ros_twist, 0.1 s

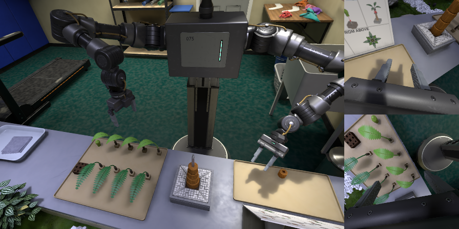R 397 -339 271, 0 0 -100, -92 40 0, 110. L 478 273 118, 58 -49 -65, -64 -76 0, 48. Base. Camera 993 24 845, -73 -17 -66, -17 98 -7

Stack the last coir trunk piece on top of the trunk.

right_twist: {linear: {x: 0.000, y: 0.000, z: 0.000}, angular: {x: 0.00, y: 0.00, z: 0.00}}
right_gripper: {position: 0.110}
left_twist: {linear: {x: -0.046, y: 0.215, z: -0.064}, angular: {x: 0.00, y: 0.00, z: 0.00}}
left_gripper: {position: 0.048}
cmd_vel: {linear: {x: 0.000, y: 0.000}, angular: {z: 0.00}}
